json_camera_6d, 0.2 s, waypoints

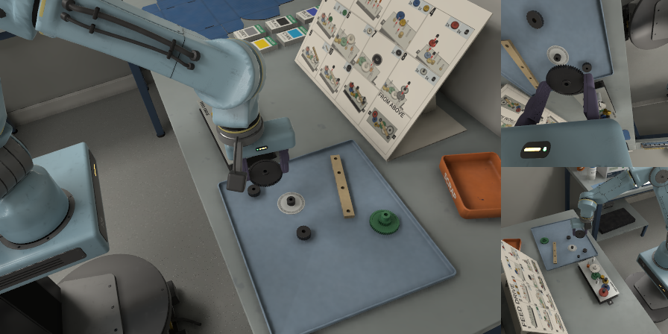R -3 9 640, 13 67 73, -98 21 -2, 54. Base. Camera 589, -12 -67 -73
{"arm": {"position": [-0.003, 0.009, 0.640], "rotation": [0.164, 0.710, -0.685, -0.978, 0.207, -0.020], "gripper": 0.054}, "base": [0.000, 0.000, 0.000]}

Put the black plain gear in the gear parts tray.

{"arm": {"position": [0.009, 0.053, 0.608], "rotation": [0.164, 0.709, -0.686, -0.978, 0.207, -0.020], "gripper": 0.044}, "base": [0.000, 0.000, 0.000]}
